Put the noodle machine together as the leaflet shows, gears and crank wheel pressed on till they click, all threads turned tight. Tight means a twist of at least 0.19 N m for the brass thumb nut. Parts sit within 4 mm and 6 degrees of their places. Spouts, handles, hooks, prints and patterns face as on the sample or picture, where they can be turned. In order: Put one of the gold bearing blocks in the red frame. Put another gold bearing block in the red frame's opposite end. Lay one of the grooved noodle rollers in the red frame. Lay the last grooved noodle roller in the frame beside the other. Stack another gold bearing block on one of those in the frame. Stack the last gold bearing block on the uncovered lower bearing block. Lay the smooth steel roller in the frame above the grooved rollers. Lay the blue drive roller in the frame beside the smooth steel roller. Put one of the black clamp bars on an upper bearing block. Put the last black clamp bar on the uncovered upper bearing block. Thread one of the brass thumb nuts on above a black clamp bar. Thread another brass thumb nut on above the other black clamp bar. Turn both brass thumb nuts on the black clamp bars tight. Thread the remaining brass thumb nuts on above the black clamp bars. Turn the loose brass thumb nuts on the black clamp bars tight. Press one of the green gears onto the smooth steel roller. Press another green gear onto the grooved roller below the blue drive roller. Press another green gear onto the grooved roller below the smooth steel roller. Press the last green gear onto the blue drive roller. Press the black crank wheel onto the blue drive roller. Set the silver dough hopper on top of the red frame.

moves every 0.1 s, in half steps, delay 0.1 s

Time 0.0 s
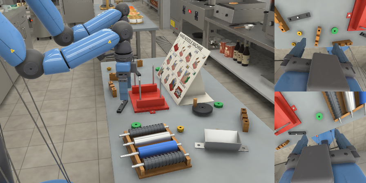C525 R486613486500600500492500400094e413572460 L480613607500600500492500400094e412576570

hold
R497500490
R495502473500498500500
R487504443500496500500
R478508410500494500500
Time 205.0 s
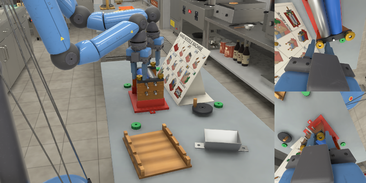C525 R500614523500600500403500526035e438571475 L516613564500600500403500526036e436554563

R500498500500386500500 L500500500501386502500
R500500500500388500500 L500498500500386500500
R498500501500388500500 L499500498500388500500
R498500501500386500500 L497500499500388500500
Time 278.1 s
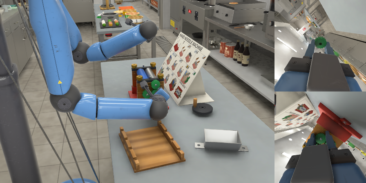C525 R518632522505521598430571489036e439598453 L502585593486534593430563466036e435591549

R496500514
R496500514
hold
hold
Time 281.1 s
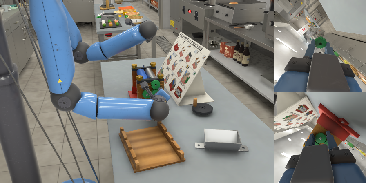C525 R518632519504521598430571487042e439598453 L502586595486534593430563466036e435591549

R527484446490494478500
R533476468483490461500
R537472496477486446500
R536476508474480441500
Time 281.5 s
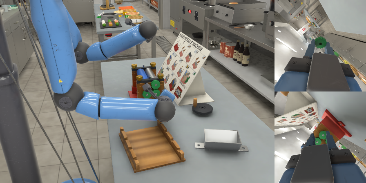C525 R523629510504527596444580479039e442598453 L502586595486534593430563466036e435591549

R533482509473478442500
R530488509473476442500
R525494509474472444500
R524498507475468445500
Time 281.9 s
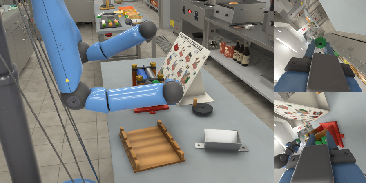C525 R531625511505544589489589456039e448598454 L502586595486534593430563466036e435591549

R523502505476466447500
R521504505474466448500
R519504506474464448500
R518506504476460452500
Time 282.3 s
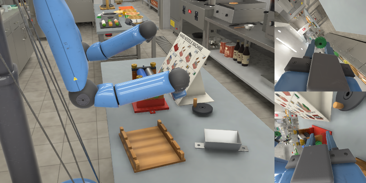C525 R536625513505559580536574443039e454597455 L502586595486534593430563466036e435591549

R520506503475458454500
R517508502473456455500
R517506502474454457500
R517506502475452459500
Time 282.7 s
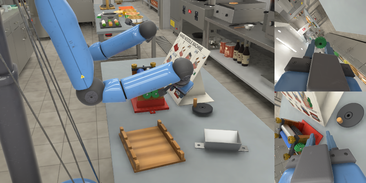C525 R540627514505572569576543450039e460596457 L502586595486534593430563466036e435591549

R519504501474450462500
R517504502475448463500
R517502502476446465500
R516502500475446468500
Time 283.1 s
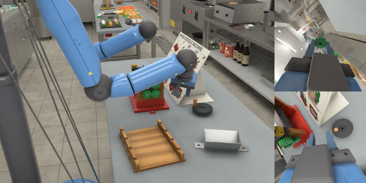C525 R544628514504583556597509479039e466594460 L502586595486534593430563466036e435591549

R516500500475444471500
R518498499476442472500
R518496499476442477500
R516494500475442479500
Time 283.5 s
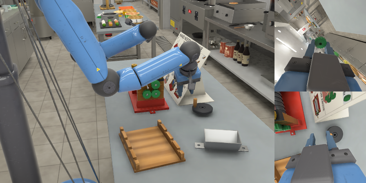C525 R548628514503591541596486523039e472591465 L502586595486534593430563466036e435591549

R518492499476440481500
R518490499477438483500
R518490499476438486500
R518492499478438489500
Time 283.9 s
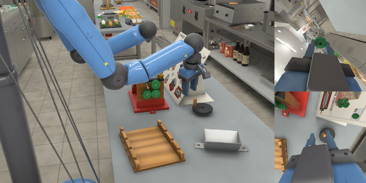C525 R552627514502597525573482566039e479587470 L502586595486534593430563466036e435591549

R517492498480440493500
R515492499481446494500
R513496499484454495500
R509500500487464498500
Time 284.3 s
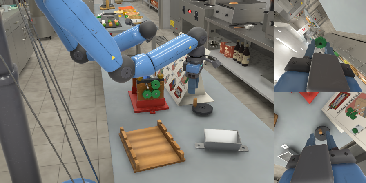C525 R556625514500600509536491593039e485583475 L502586595486534593430563466036e435591549

R506504499490472499500
R506508499493480499500
R504508500496488500500
hold
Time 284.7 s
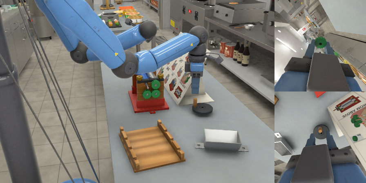C525 R558626514500600501514499599039e487581477 L502586595486534593430563466036e435591549

hold
hold
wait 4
R500514500
R502530499
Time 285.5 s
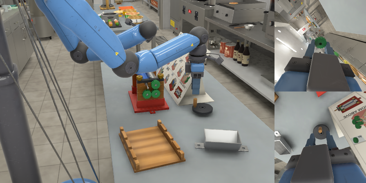C525 R558627514500600500512500599039e488581478 L502586595486534593430563466036e435591549

R502540499
R502544499
R500544500
R500540500
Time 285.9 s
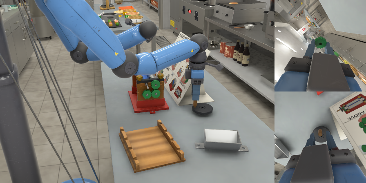C525 R558635513500600500512500599039e487581477 L502586595486534593430563466036e435591549

R500534500
R500526500
R500514500
R499504498
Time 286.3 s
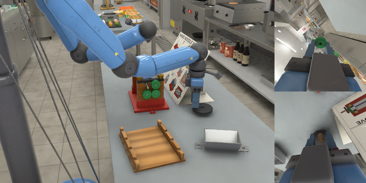C525 R558643513500600500512500599039e487581477 L502586595486534593430563466036e435591549

hold
hold
R500498500500500500461
hold
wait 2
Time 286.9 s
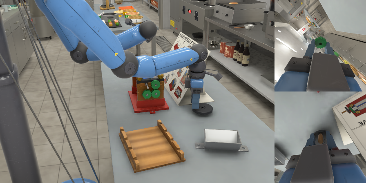C525 R558643513500600500512500599039e487581477 L502586595486534593430563466036e435591549

hold
hold
hold
hold
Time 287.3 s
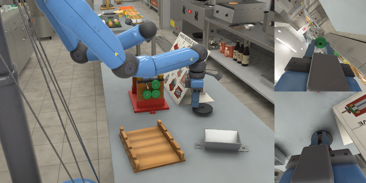C525 R558643513500600500512500599014e487581477 L502586595486534593430563466036e435591549

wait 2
R500486500
R500470500500504500500
R497456495506520499500
R494448489512538498500
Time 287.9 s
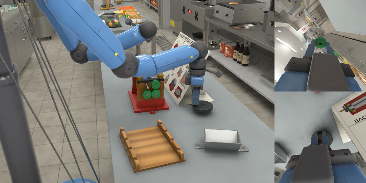C525 R558639513500600501515499599014e487581477 L502586595486534593430563466036e435591549

R492452486517552498500
R491462484519558501500
R491468484520558503500
R494468485521558505500
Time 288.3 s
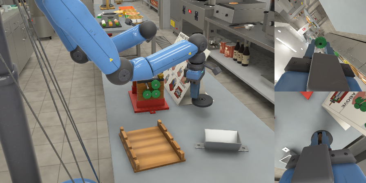C525 R557629510504599513552487584014e483585472 L502586595486534593430563466036e435591549

R493470483522560506500
R491468484523560508500
R491468484524558510500
R491468484523556513500
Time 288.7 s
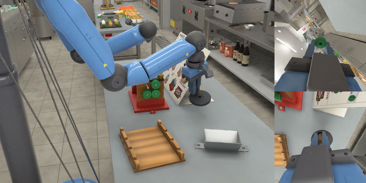C525 R555623507508596528584479549014e478588467 L502586595486534593430563466036e435591549

R491468484524556514500
R493468483525556516500
R494468485523552517500
R493472488521546518500
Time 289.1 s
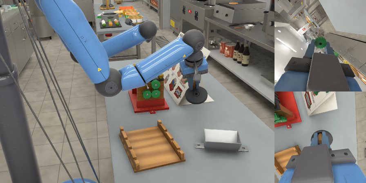C525 R554616503512591541599484506014e474591462 L502586595486534593430563466036e435591549

R494480489517534514500
R496488493511520508500
R499494498505510504500
hold
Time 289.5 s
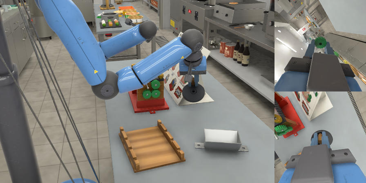C525 R553612501514587547598493483014e472592459 L502586595486534593430563466036e435591549

R500498500
hold
hold
B499497500
B497491500
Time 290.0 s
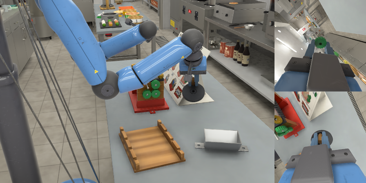C525 R553612501514587547598494482014e472592459 L502586595486534593430563466036e435591549

B495485501
B493479501
R499498494502500499500 B491473500
B488468500
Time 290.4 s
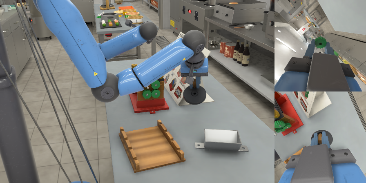C525 R553612494514587547598494482014e473592453 L502586588485535593430563466036e435591543

B487464500
B486460501
B485457501
B484454501
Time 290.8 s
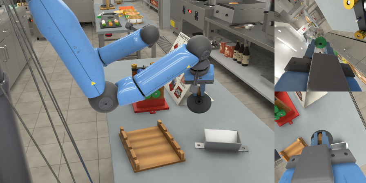C525 R554612476514587548598493482014e473592437 L503586570485534593430563466036e436591526

B484452500
B483451500
B483451501
B483452501
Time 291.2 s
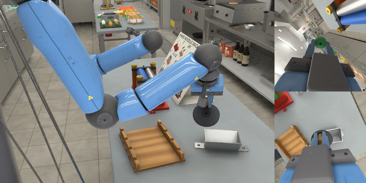C525 R555612454514587548598494482014e475592415 L504586547485534593430563466036e437591504

B483453501
B484454500
B485457500
R500500500 B486461500
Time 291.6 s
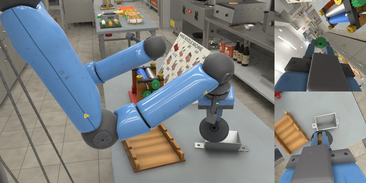C525 R556612432514587548598493483014e476592392 L505586525485534593431563466036e438591482

B488465501
B490469501
B491474501
B493480500
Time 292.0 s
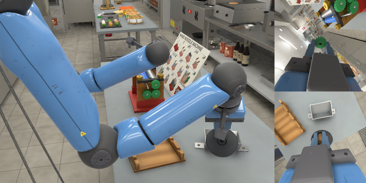C525 R558612416514587548598494483014e477592376 L506585509485534593431563465036e439591465

B495485500
B497491500
hold
hold
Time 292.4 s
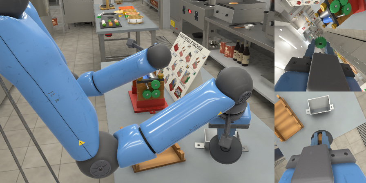C525 R558612410514587548598494483014e478592368 L507585503485534593431563465036e440591457

hold
hold
hold
hold
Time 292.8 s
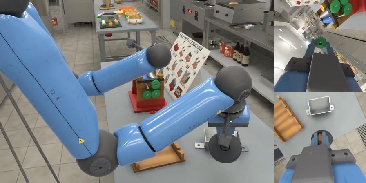C525 R558612411514587548598493483014e477592369 L506586505485534593431563465036e440591458

L502510495504500500500
L502526492507500501500
L504548486514500501500
L507568480521500500500
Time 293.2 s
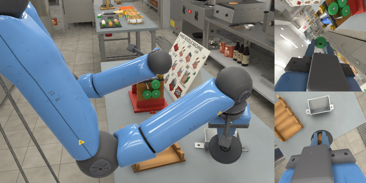C525 R558612411514587548598494483014e477592368 L507590503485530594430564468036e439591457

L509580475525500500500
L509580475525500500500
L510572476521500500500
L507562480518500499500
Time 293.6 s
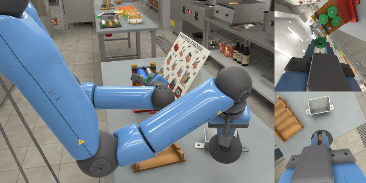C525 R558612411514587548598493483014e477592368 L509607497484512598430569481036e439591455

L504552486513500499500
L502540492509500500500
L503526496506500499500
L500514500504500500500
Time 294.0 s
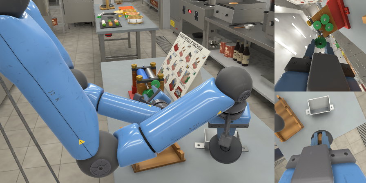C525 R558612411514587548598494483014e478592368 L510617495484502599431571488036e446587452

L499506503
hold
hold
hold
hold
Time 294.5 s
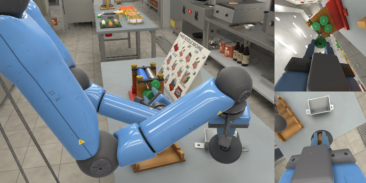C525 R558612411514587548598494483014e477592368 L510619495484500599431571489036e448586452

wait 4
L496498502
hold
hold
hold
L496500514
